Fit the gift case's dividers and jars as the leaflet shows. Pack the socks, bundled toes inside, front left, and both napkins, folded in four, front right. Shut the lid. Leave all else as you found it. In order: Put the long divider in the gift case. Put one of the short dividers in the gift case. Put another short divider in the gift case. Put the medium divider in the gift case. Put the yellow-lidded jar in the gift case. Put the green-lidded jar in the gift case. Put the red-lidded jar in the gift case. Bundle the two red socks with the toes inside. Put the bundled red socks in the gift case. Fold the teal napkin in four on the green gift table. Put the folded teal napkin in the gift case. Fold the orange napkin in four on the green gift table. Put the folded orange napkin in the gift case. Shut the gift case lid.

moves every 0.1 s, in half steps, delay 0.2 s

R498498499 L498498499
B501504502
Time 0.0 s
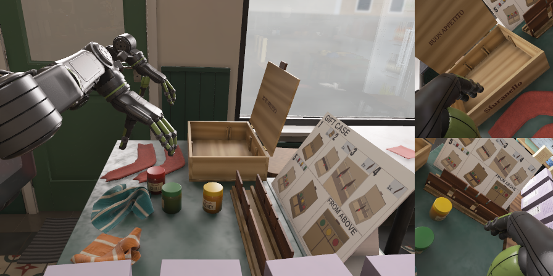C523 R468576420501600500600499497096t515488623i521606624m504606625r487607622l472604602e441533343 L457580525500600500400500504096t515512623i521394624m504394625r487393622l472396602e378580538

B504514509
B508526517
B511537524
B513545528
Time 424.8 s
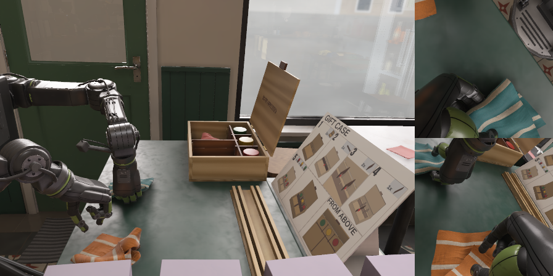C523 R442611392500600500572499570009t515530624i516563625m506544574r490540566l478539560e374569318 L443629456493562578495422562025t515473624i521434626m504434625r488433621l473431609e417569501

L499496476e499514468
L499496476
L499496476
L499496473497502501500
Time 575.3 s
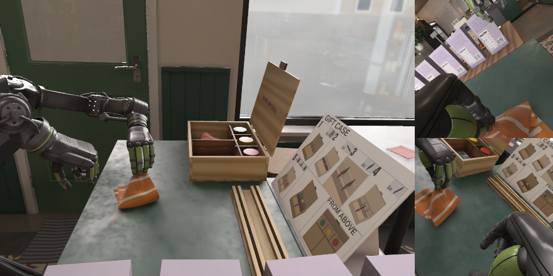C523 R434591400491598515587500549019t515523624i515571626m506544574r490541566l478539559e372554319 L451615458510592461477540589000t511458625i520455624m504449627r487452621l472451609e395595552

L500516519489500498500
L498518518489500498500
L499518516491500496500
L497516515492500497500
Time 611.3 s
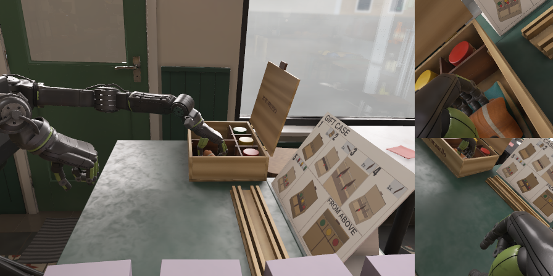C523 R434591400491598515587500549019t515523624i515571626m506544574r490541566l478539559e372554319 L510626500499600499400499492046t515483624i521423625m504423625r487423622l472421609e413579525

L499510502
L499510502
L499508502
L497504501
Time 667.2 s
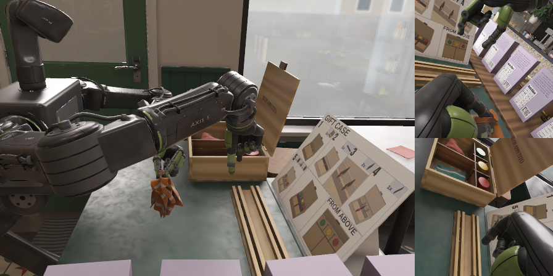C523 R522584418500600500536500593032t515515624i515579625m506544574r490541566l478539559e458550349 L477598423488534407401500513000t512463625i519449626m506455562r490457556l478458551e457584546

hold
hold
L498502503
L497506505
L496512509
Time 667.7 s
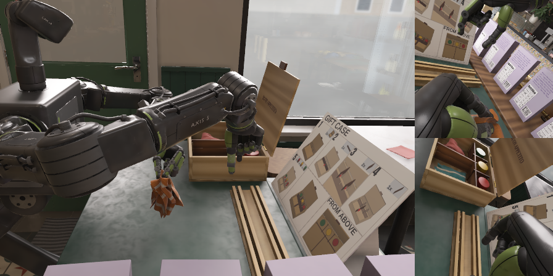C523 R522584418500600500536500593032t515515624i515579625m506544574r490541566l478539559e458550349 L476598423488534407401500513000t512463625i519449626m506455562r490457556l478458551e457584546

L495518511
L496522514e488516511
L495522516e487512516
L495520518e486512515
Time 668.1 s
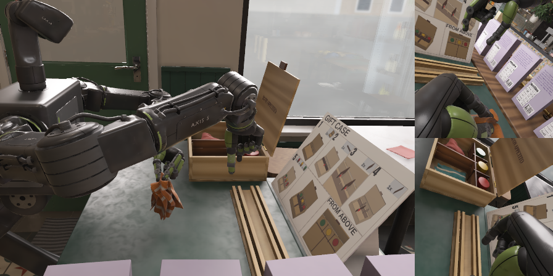C523 R522584418500600500536500593032t515515624i515579625m506544574r490541566l478539559e458550349 L476602424487534407401500513000t512463625i519449626m506455562r490457556l478458551e456587548

L496520521e484512518
L496516524501500498500
L494514524
L494514527503500499500
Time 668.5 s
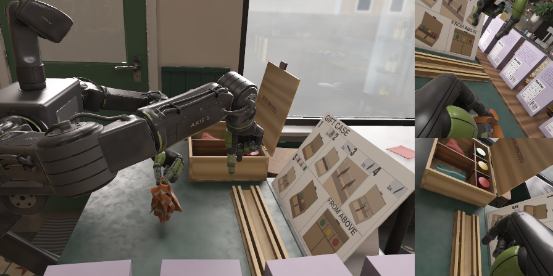C523 R522584418500600500536500593032t515515624i515579625m506544574r490541566l478539559e458550349 L476607429488534407401500513000t512463625i519449626m506455562r490457556l478458551e453590551

L494512527
L494512527
L494512527503500499500
L494510524
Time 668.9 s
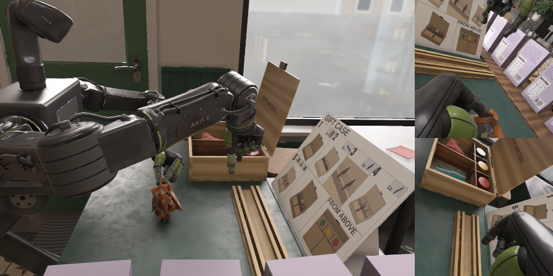C523 R522584418500600500536500593032t515515624i515579625m506544574r490541566l478539559e458550349 L475610434488536407401500513000t512463625i519449626m506455562r490457556l478458551e448591557

L496508521
L496508517
L496504509
hold
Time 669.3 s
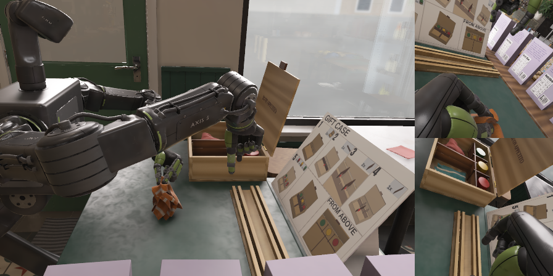C523 R522584418500600500536500593032t515515624i515579625m506544574r490541566l478539559e458550349 L474612439488537408401500513000t512463625i519449626m506455562r490457556l478458551e444591561

L499498502
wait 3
L498500503
L497502508
L496504514
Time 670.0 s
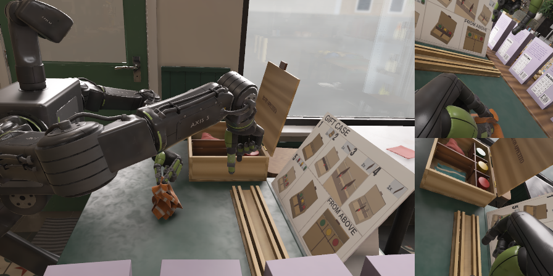C523 R522584418500600500536500593032t515515624i515579625m506544574r490541566l478539559e458550349 L474613440488537408401500513000t512463625i519449626m506455562r490457556l478458551e443591562

L495506518
L495510523
L495510526
L494510527497500501500e475498520
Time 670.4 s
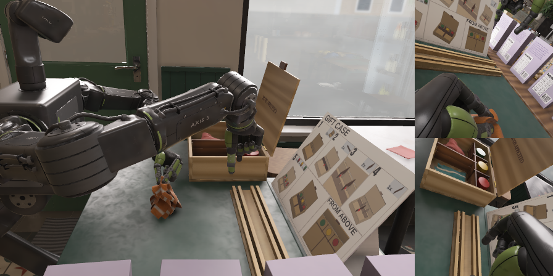C523 R522584418500600500536500593032t515515624i515579625m506544574r490541566l478539559e458550349 L473614443488537408401500513000t512463625i519449626m506455562r490457556l478458551e440592564

L494510524
L495512526
L495512526
L495510526498500499500
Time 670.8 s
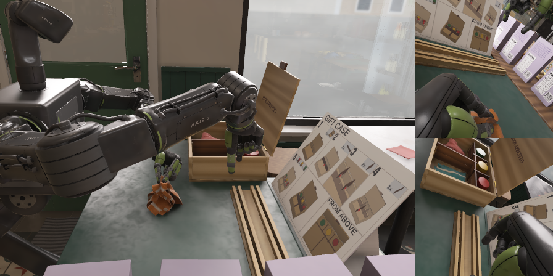C523 R522584418500600500536500593032t515515624i515579625m506544574r490541566l478539559e458550349 L473617448488536407401500513000t512463625i519449626m506455562r490457556l478458551e434592569

L495510526497500501500
L496510524
L496508521
L496506514
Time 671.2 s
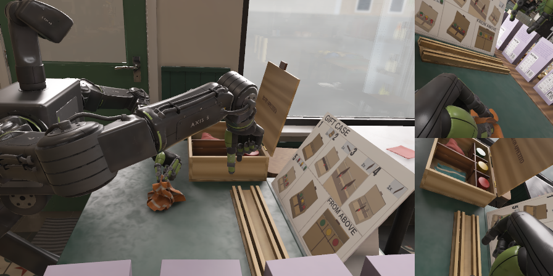C523 R522584418500600500536500593032t515515624i515579625m506544574r490541566l478539559e458550349 L472620454488535407401500513000t512463625i519449626m506455562r490457556l478458551e428593572

L497502508
hold
L499498502
hold
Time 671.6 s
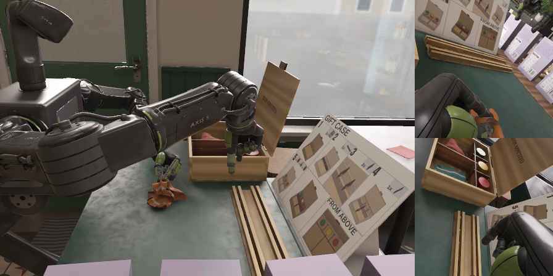C523 R522584418500600500536500593032t515515624i515579625m506544574r490541566l478539559e458550349 L472621457488534407401500513000t512463625i519449626m506455562r490457556l478458551e425593574

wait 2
R497498501502498501500e498484503
Re492470505
Re490464508
Re490466508
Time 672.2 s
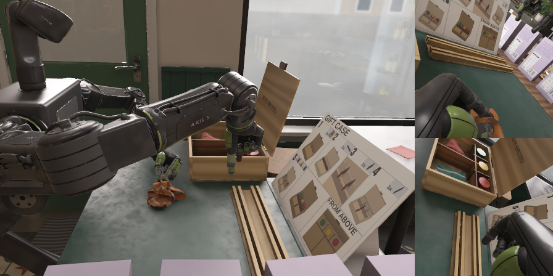C523 R522584418500600500535500594032t515515624i515579625m506544574r490541566l478539559e458548349 L472621458488534407401500513000t512463625i519449626m506455562r490457556l478458551e425593574

Re491464511 L497498501
Re491466511
hold
hold
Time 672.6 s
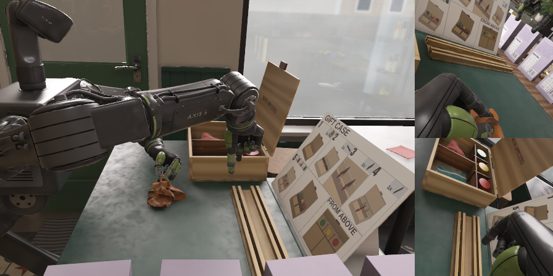C523 R522584418500600500535500594032t515515624i515579625m506544574r490541566l478539559e455541351 L472621458488534407401500513000t512463625i519449626m506455562r490457556l478458551e425593574

hold
R492500505t500510500i500489500 L498498503
R485504512501496498500t500512500i500488500 L497498508
R476508522504492498500t500511500i500488500 L497498512
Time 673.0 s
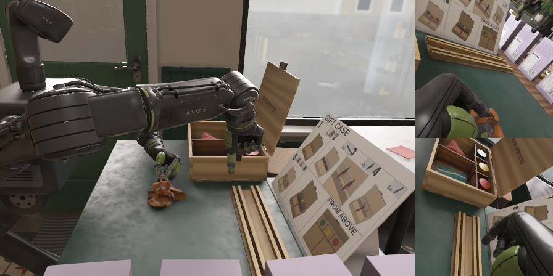C523 R522584418500600500535500594032t515515624i515579625m506544574r490541566l478539559e455538351 L472621458488534407401500513000t512463625i519449626m506455562r490457556l478458551e425593574

R469512530507490497500t500510500i501488500 L496498517501502498500
R461516534509490497500t500510500i500492500 L496498521503502499500
R457520537509488497500t500508500i500494500e495508490 L495500523
R455520535508488498500t500504500i500497500e495506492 L494500520503502499500
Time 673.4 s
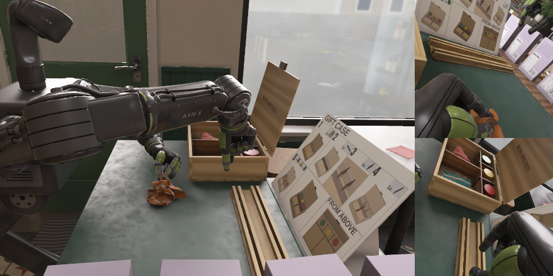C523 R517586423501600503530497595011t515528624i516564626m506544574r490541566l478539559e454540350 L471621460487535407401500514000t512463625i519449626m506455562r490457556l478458551e422591576

R455520535510490499500t500501499i501496499e498510492 L496500521
R455522535510492499500t500507498i501491497m500500498r500500498l501500499 L497498519503502499500
R455524533508492498500t500501500i500499500m500499500r500499500l501500500 L495500518
R454524530508492498500i500503501m500500501r500500501 L496498517503500499500
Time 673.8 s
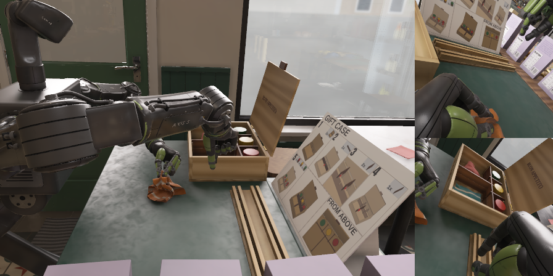C523 R508591431502599510522490597000t515535624i516558626m506544574r490541566l478539559e453541347 L471622465486536408401500515000t512463625i519449626m506455562r490457556l478458551e419588578

R452522530510494499500l500500501 L495500516503500499500
R450524529510494499500 L495498516
R451526528508494498500e499506494 L495500516503502499500
R451524528508494498500e499502497 L496500514
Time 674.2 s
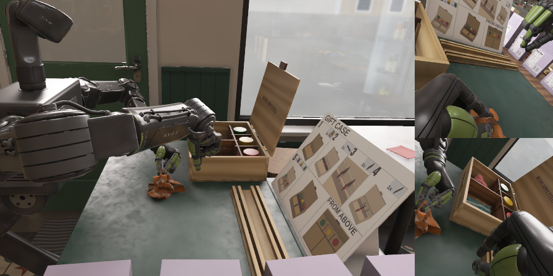C523 R498597439503599517516483597000t515537624i516557625m506544574r490540566l479539559e453544345 L470622469486538409401500515000t512463625i519449626m506455562r490457556l478458551e416585580

R451526528508494498500 L496498514
R453528529508496498500 L496500514
R453528529508496498500 L496500514503502499500
R453528529508496498500 L496500514
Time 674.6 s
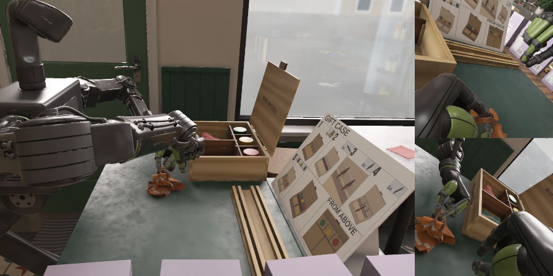C523 R487603445503597523512477597000t515536624i516557625m506544575r490540566l479539560e453546345 L469622473485539409401500516000t512463625i519449626m506455562r490457556l478458551e413582581

R455530528507496500500 L497498515
R457530529507496500500 L495500516503502499500
R460530529507496500500 L496500514
R461530527507498500500 L497500512
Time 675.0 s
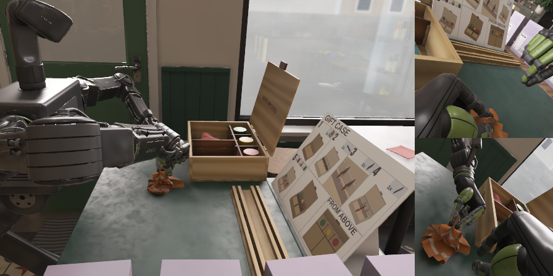C523 R477610452503596529508471595000t515536624i516557625m506544575r490541566l479539560e455546347 L469622476485540410401500517000t512463625i519449626m506455562r490457556l478458551e411580582

R465528525506498499500 L497500512
R475518517503498499500 L498498511
R485512509 L498498506501502498500
R493506503502500501500
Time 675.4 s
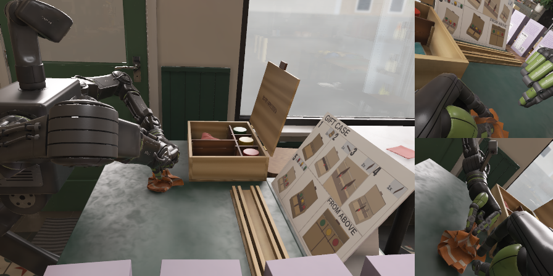C523 R469616459502594533506467594000t515536624i516557625m506544575r490541566l479539560e459542355 L468623479484542410402500517000t512463625i519449626m506455562r490457556l478458551e409578583

hold
R499498497
hold
hold
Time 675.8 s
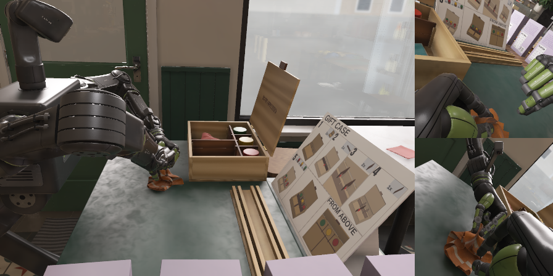C523 R468618460502594534506466594000t515536624i516557625m506544575r490541566l479539560e461541358 L468623480484542411402501518000t512463625i519449626m506455562r490457556l478458551e409577583

hold
L498498496
R499498497
hold
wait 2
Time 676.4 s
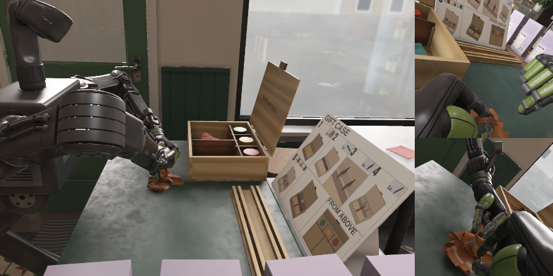C523 R468618460502594534506466594000t515536624i516557625m506544575r490541566l479539560e461541358 L468623480484542411402501518000t512463625i519449626m506455562r490457556l478458551e409577583

R497502501
R498504503
R497508508
R497512512
R496514514e514494530
